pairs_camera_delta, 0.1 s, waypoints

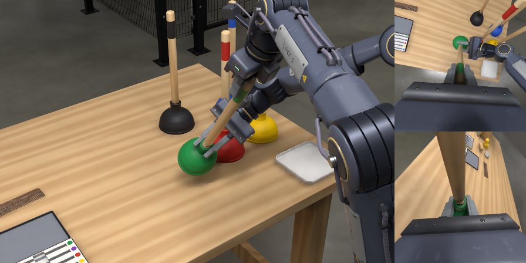R 15 40 1272, -74 67 3, -66 -74 15, 27. L 87 -88 1047, -24 49 84, 74 -46 48, 21. Camera 869, -3 -83 -56

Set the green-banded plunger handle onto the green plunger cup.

R: position x=+0 y=-1 z=+0 rotation rx=+0.0 ry=-0.1 rz=+0.0 grip=-1 | L: position x=+2 y=-1 z=+2 rotation rx=-4.4 ry=+7.1 rz=+13.9 grip=-10
